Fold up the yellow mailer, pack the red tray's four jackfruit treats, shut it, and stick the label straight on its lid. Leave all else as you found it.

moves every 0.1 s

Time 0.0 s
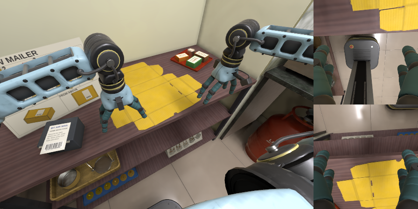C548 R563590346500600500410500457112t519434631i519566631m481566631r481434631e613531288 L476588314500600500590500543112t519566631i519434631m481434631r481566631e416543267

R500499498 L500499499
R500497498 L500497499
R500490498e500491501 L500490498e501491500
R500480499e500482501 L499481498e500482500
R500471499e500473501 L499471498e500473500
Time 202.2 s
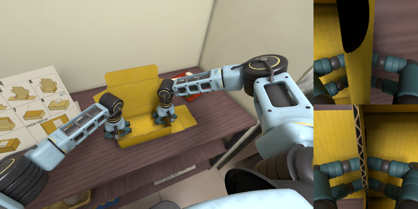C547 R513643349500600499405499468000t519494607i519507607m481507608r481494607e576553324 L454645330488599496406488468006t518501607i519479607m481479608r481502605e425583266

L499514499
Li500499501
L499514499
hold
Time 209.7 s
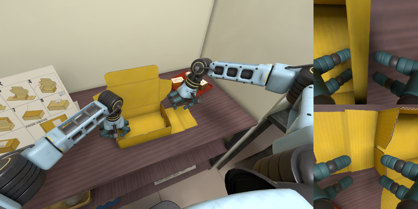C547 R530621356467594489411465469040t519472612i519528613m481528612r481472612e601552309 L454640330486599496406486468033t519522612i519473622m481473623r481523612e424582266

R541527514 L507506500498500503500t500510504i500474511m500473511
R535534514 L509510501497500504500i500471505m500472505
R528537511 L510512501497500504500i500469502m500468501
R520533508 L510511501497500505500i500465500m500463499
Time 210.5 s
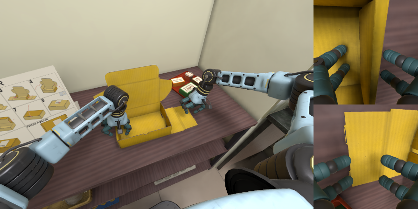C547 R546636361467594489411465469040t519472612i519528613m481528612r481472612e603555309 L457637331483598494407482468054t519532616i519462633m481463633r481532616e429579269

L506515500498500504500i500466491m500463490
L505520499m500467490
L504523499i500497498m500468490
L502526499i500521505
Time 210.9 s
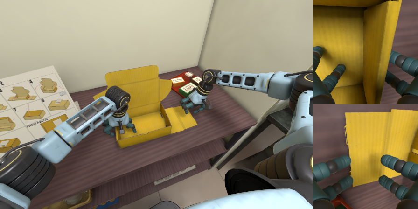C547 R545636361467594489411466469040t519472612i519528613m481528612r481472612e602555309 L458638332482598495407481467088t519532616i519427625m481456631r481532615e430580269

L501528499i500529502m500465491
L500529498i500532501m500463492
L499501503499500500500t500508507i500530504m500456489r500508507
L498501502499500501500i500528505
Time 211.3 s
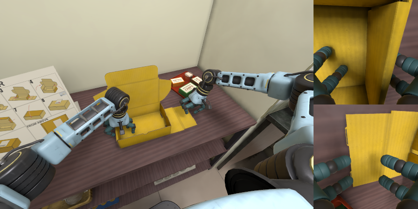C547 R545636362467594489411466469040t519472612i519528613m481528612r481472612e602555310 L458639333485599497407485467071t519533617i519446627m481459629r481533617e428581269

Li500521504
Lt500502502i500505503m500486495
L499501497i500501503m500521508
Li500498502m500532509r500500501
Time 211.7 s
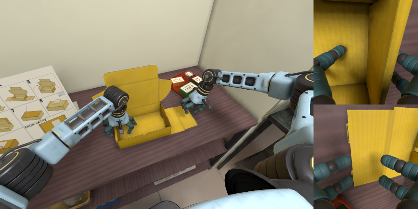C548 R545636360467594489411465469040t519472612i519528613m481528612r481472612e602555307 L459638332486599496407485467064t519540623i519460630m481421622r481540622e428580267

Li500497502m500533506
Li500497501m500524496
Li500497501m500515493
L499506498t500493494i500503493m500506497r500493494
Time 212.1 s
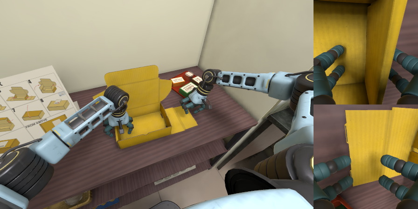C548 R545636360467594489411465469040t519472612i519528613m481528612r481472612e603555307 L459638332485599496407485467066t519540623i519458631m481457627r481540623e428580267

R500499497 L499512498t500493493i500511484m500507492r500493493
R501498496500501500500 L500518497t500494493m500506492
R501496494 L500515498t500497497i500504492r500496496
R501496494 Li500503495m500506494
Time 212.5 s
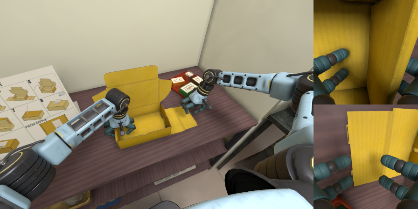C548 R546636360467594489411465470040t519472612i519528613m481528612r481472612e603555306 L459641332484599496407484467049t519532616i519468618m481465618r481533616e429581267

R500497495500501500500 Lt500497499i500500501m500502501r500496499
L498504497t500499499i500501498m500503498r500499499
L498502497499501502500m500502498
L497500496499501504500t500501500
